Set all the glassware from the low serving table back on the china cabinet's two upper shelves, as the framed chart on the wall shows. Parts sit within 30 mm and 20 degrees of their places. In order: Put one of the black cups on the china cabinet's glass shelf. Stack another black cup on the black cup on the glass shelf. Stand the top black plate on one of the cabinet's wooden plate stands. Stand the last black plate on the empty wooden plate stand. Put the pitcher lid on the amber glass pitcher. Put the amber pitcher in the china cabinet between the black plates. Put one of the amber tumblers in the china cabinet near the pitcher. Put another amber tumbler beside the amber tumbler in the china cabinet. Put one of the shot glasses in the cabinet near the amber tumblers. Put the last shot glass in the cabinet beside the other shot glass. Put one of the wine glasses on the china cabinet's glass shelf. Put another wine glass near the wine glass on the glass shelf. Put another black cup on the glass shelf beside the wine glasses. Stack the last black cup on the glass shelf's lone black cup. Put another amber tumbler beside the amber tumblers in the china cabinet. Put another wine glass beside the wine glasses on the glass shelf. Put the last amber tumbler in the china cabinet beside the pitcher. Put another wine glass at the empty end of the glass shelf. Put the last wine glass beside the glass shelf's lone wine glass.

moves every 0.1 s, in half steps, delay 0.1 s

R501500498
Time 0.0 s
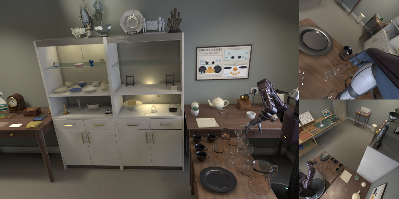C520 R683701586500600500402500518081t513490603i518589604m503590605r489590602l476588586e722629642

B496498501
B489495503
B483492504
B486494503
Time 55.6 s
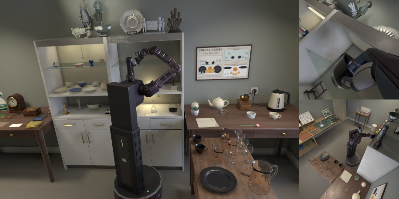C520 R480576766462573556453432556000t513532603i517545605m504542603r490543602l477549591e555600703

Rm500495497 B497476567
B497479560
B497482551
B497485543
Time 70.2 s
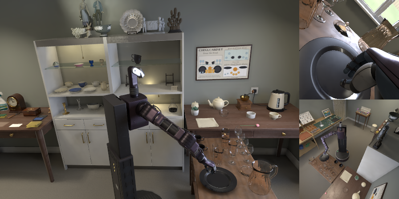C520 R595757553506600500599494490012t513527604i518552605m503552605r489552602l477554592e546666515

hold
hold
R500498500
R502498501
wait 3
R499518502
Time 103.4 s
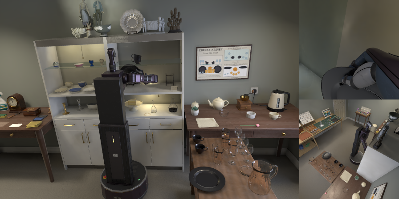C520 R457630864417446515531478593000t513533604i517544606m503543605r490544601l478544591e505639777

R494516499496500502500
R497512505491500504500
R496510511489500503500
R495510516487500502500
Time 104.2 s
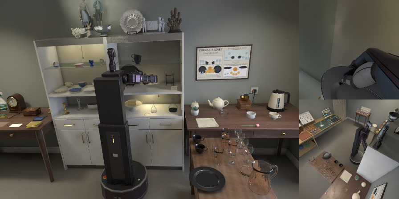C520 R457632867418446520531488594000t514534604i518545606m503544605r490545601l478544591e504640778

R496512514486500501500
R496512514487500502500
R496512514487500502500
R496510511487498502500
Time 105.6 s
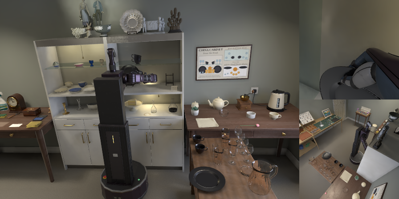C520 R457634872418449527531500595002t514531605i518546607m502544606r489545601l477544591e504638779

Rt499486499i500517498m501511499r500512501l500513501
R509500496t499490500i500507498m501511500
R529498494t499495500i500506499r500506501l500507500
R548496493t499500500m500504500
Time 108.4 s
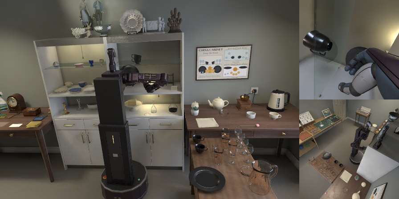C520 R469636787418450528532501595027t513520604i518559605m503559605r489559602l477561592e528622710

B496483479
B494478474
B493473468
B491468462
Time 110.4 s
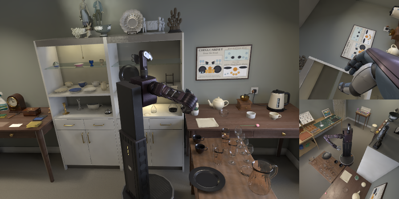C520 R570636653462450578590501544027t513520604i518559605m503559605r489559602l477561592e556622557

B482441430
B482443432
B483446435
B485449438
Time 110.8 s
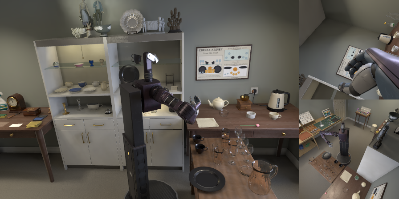C520 R576636608479450584597501525027t513520604i518559605m503559605r489559602l477561592e543622517

B486453443
B487456447
B488459451
B490463457
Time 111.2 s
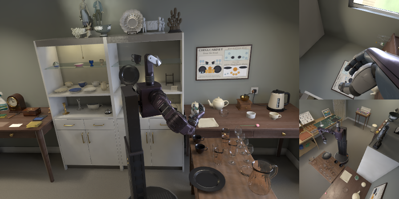C520 R574636570494450587600501507027t513520604i518559605m503559605r489559602l477561592e526622486

B491467461
B492472466
B493477472
B495481478
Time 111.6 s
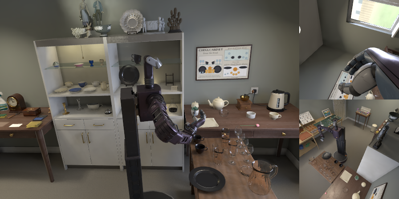C520 R569636545505450586600501495027t513520604i518559605m503559605r489559602l477561592e511622467

B497486484
B498491490
hold
hold
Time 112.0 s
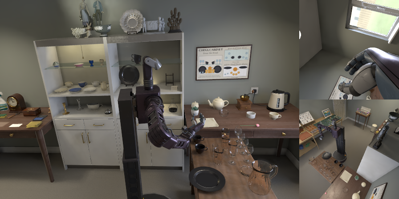C520 R566636534509450586600501490027t513520604i518559605m503559605r489559602l477561592e504622459

hold
R501526505501500505500
R502554504504502514500
R503588506506502522500
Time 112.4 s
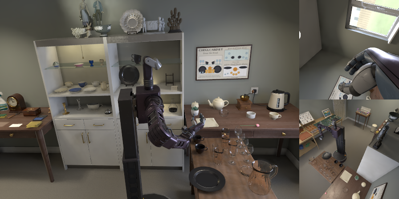C520 R566637535509450586600502490027t513520604i518559605m503559605r489559602l477561592e505623459

R505612512506504529500
R504632516507504535500
R501638522510504538500r500501500l500501500
R492638530511504541500
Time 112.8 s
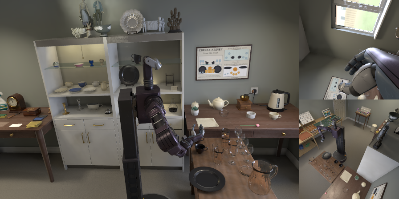C520 R567658536521449583597521489027t513520604i518559605m503559605r489559602l477561592e515632461

R483634541510504543500
R473630554510506546500
R466624561511506548500t500499500i500501500m500501500e509592545
R459620569512506554500
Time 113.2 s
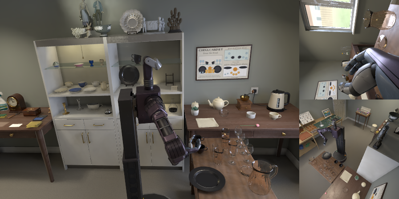C520 R564685543538451578587548489027t513520604i518559605m503559605r489560602l477561592e524650469

R456616571514506559500
R455612576515506562500
R458612575515506565500
R460614572515506565500
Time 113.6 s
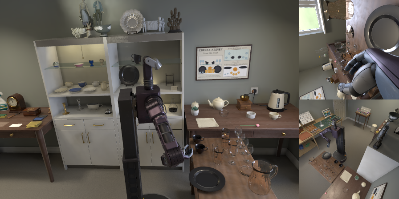C520 R557709556558462572561578492028t512519604i518560605m503560605r489560602l477562592e523667479

R463616566515508565500e502556559
R468620562515508565500e506550561
R473624558515506562500e507546562
R481626549513504556500
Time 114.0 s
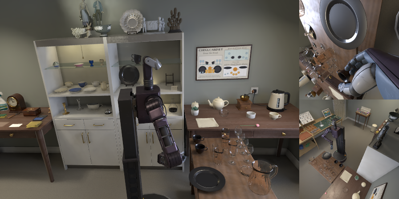C520 R550733569574483565522598500028t512519604i518560605m503560605r489560602l477562592e523679492

R491626539512504551500
R510616518507504539500
R528604500504502525500
R533580487
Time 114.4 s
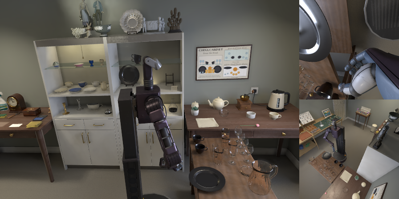C520 R548759577578503562489599509028t512519604i518560605m503560605r489560602l477562592e523687504

R530552485
R518526490
R508510498499500502500
hold
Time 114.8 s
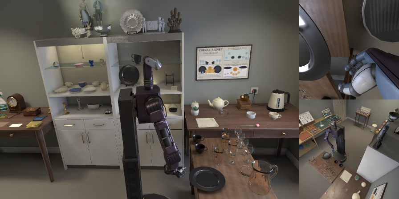C520 R553771574578507562484598510028t512519604i518560605m503560605r489560602l477562592e523690510

hold
hold
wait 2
R500500500
hold
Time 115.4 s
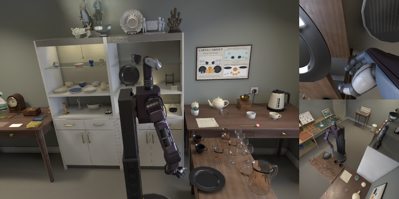C520 R554771574578507562483598509028t512519604i518560605m503560605r489560602l477562592e524690510

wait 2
R514504492
R528506484
R537508480
R537506480
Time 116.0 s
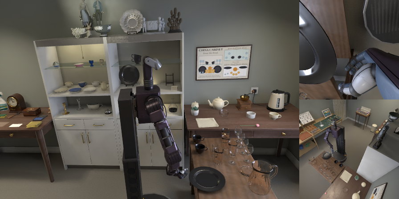C520 R557772572578507562483598510028t512519604i518560605m503560605r489560602l477562592e525689510

R536506479
R536506479t500505500i500495500m500495500r500495500l500495500
R534508481
R531506483t500505500i500495500m500495500r500495500l500495500
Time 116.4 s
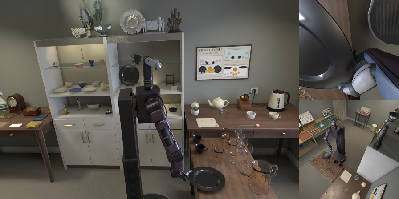C520 R564773568578507562484598510024t512521605i518558605m503558605r489558602l477559592e528688509

R519504491t500504500i500495500m500495500r500495500l500495500
Rt500504500i500495500m500495500r500495500l500495500
Rt500504500i500495500m500495500r500495500l500495500
Rt500504500i500495500m500495500r500494500l500495500
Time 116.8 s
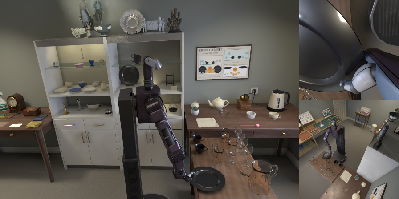C520 R568774566578507562483598510013t513526605i518551605m503551605r489551602l477553592e529688510

Rt500505500i500495500m500495500r500494500l500495500
Rt500505500i500495500m500495500r500494500l500495500
Rt500505500i500494500m500495500r500495500l500495500
Rt500505500m500495500r500499499l500496500
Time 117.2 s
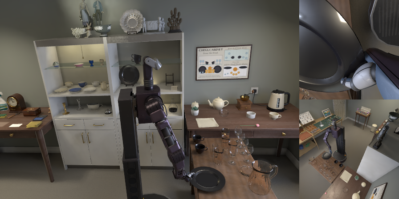C520 R568774566578507562483598509003t513531605i518546606m503546606r489546603l477547592e529688510

Rt500506498i499496498m501498499r501497499l500495500
Rt502519492i499490495m501495497r501496498
Rt504530483i498484491m501492494r501495498
Rt505531482i498482491m500491494r501495498
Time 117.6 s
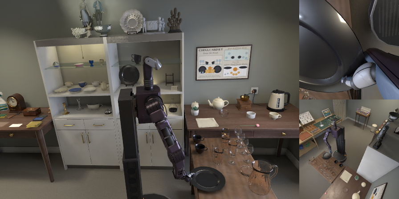C520 R568774566578507562483598509000t513533604i518545606m504545606r489545603l477542592e529688510

Rt504531482m500490494r501494497l500498500
Ri497482491m501490495
hold
R503486499501502503500r501495498e512490488
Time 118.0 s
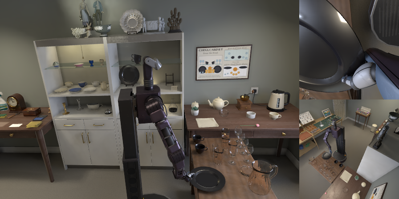C520 R568774566578507562484598509000t513534604i518544605m502545605r489545602l477540592e529688510

R506464497505502508500
R512444495509500512500
R516432493510500515500
R516424493511500516500
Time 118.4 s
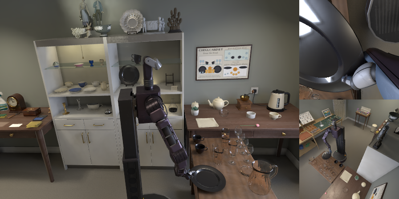C520 R569767565578510562478597513000t513534604i518545606m504544605r490543602l477540592e532684504

R516424493511500516500i498480490r500497499
R515424495511498516500
R516426496510498518500
R518426492512500519500i498478489r500499500
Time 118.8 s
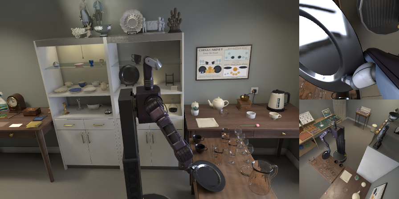C520 R572752563577515563466592519000t515535604i517546606m504543605r490541601l477540592e537673493

R519428491514500520500t502529483m500492496r500498499
R520432489514500520500
R525436489514500520500
R525442489513500522500
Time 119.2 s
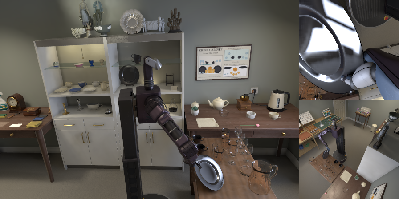C520 R576739560574520564453584527000t516535604i518547606m503542604r490539600l477540592e542662485

R523446488511500520500t499529483m501494497
R523448488512500519500
R524448486514500520500
R524448486514500520500
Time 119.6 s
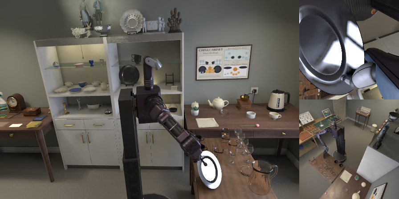C520 R581729558571526566442573534000t517535604i518547606m504541604r490539600l477540592e544652481

R524446486513500522500t497528484i497476488m500496498
R525444485512500519500
R527440481512504519500t495528484i497474487m500498499
R524438475512512512500
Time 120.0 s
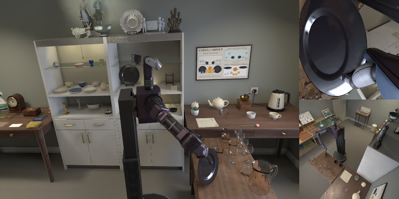C520 R586718555567530568432561541000t519536603i518548607m503539603r490539600l477540592e544646477

R517442468510522503500
R507454465505528491500t493527484
R500466468502530485500
R497478470498530480500
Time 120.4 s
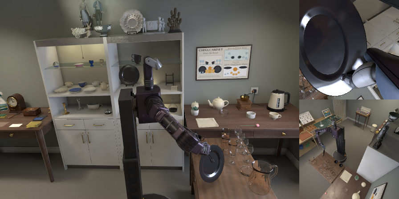C520 R590708548576527559438557554000t518536603i518548607m503540604r490539600l477540592e539640472

R496484472497530477500
R494488471495530476500t492527485i497473486
R495490469494532478500
R497492470494532478500
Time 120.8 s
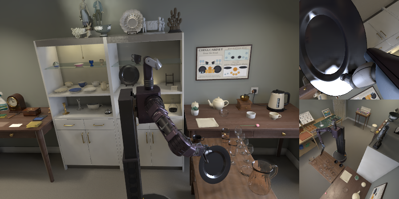C520 R590705541590516541459566564000t518536604i518548607m503540604r490539600l477540592e528642467

R498494471496530479500
R499498469497530477500t491527484
R499500469495530476500
R500500472495532476500
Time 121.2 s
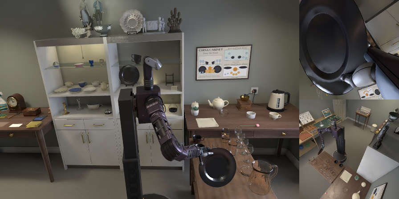C520 R590705533598504521483571568000t517536604i518549607m503540604r490539600l477540592e518647466

R500500472495532476500
R496500475494532478500t490527483m501498499
R495498476494530478500
R492494479494530478500
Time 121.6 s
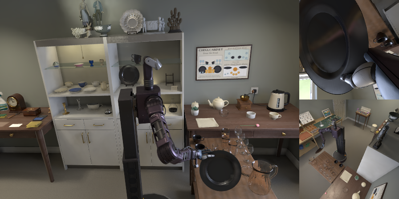C520 R589705527599490499508574567000t517536604i518549607m504541604r490539600l477540592e514653468

R491492481495530476500t490527484m500499500
R489488484495532476500
R488486486494532478500e492532518
R485482486494532478500e494530518
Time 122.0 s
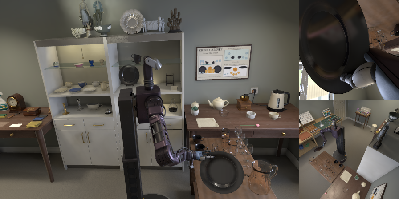C520 R588703522595475479533572561000t517536604i518549607m504541605r490539600l477540592e511659470

R484480488494530478500
R484474488494530478500
R484468488494532478500
R484464488494532478500e476536525
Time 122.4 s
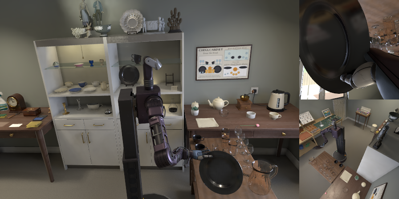C520 R584698518584462461554568550000t517536604i518549607m504541605r490539600l477540592e509665474

R484460488495530476500e468538527
R482456487494530478500e466538531
R482450487494532478500e470536531
R482446487494532478500e468534535
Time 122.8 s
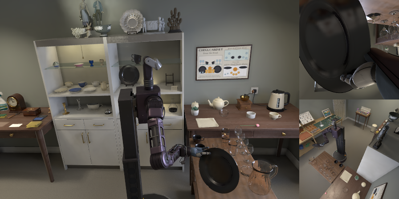C520 R580690515568450446572560535000t516536604i518548607m504541605r490539600l477540592e504672479

R482444487493530477500e463534539
R480440483493530477500e459536543
R478438482493530477500e459536546
R474432480494532478500e464532546
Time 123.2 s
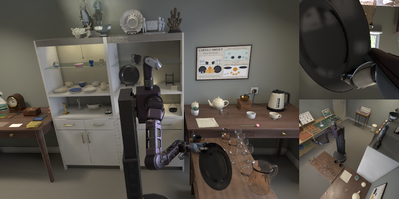C520 R576678511547440435586549517000t516536604i518548607m504542605r490539600l477540592e496679486

R471428478494532478500e464530549
R469424477493532477500e465528551
R468424476492530479500e470528554
R468422476492530479500e475528557
